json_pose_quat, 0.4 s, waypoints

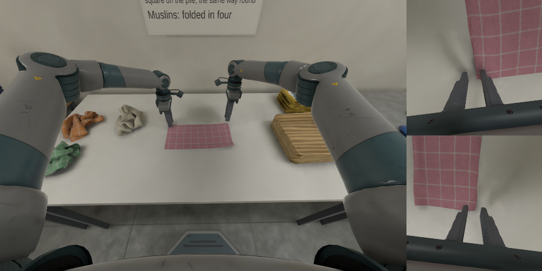R 737 -138 48, -18 7 -98, 98 -2 -18, 28. L 722 190 17, 0 -1 -100, -100 -5 1, 28. Base. Head 0 49. Camera 136 0 581, 66 0 -75, 0 -100 0
{"right": {"position": [0.737, -0.138, 0.048], "rotation": [0.087, -0.715, -0.693, 0.038], "gripper": 0.028}, "left": {"position": [0.722, 0.190, 0.017], "rotation": [0.004, 0.724, -0.690, 0.000], "gripper": 0.028}, "base": [0.000, 0.000, 0.000], "head": [-0.001, 0.850]}

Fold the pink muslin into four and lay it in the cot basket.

{"right": {"position": [0.737, -0.136, 0.062], "rotation": [0.060, -0.732, -0.678, 0.026]}, "left": {"position": [0.742, 0.210, 0.017], "rotation": [0.008, 0.724, -0.689, -0.001]}, "base": [0.000, 0.001, 0.000], "head": [-0.001, 0.848]}
